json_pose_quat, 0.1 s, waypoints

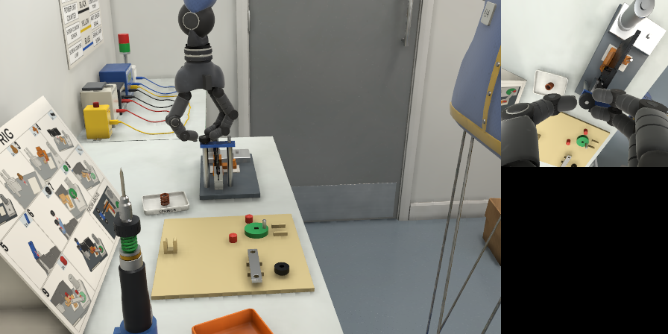R 730 -130 136, -1 1 -100, -89 -46 0, 22, tips 0 -23 158, 15 21 160, -15 22 160. Camera 622 989 520, 0 -93 -38, -100 0 -1
{"arm": {"position": [0.730, -0.130, 0.136], "rotation": [0.002, -0.856, 0.518, 0.006], "gripper": 0.022, "thumb": [0.000, -0.023, 0.158], "index": [0.015, 0.021, 0.160], "middle": [-0.015, 0.022, 0.160]}}

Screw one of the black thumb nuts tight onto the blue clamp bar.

{"arm": {"position": [0.728, -0.130, 0.136], "rotation": [0.005, -0.988, 0.153, 0.000], "middle": [-0.015, 0.023, 0.161]}}
